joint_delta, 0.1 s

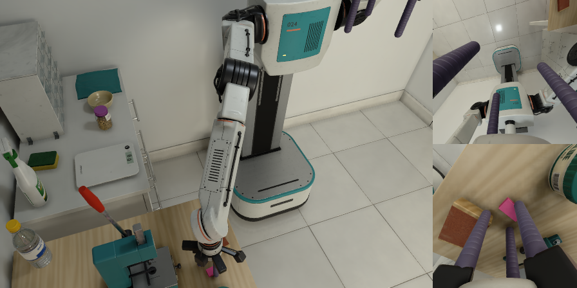R joints 103 20 -18 49 34 -64 -114, 702 -558 14, 0 0 -100, 99 13 0, 52. L joints 152 -1 59 59 24 -131 98, 510 -73 615, 0 0 -100, 0 -100 0, 116. Torso joints 718. Camera 1121 -681 1011, -65 22 -73, 32 95 0

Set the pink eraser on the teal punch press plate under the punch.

R511499497506500494513497 L501501500501500501500500
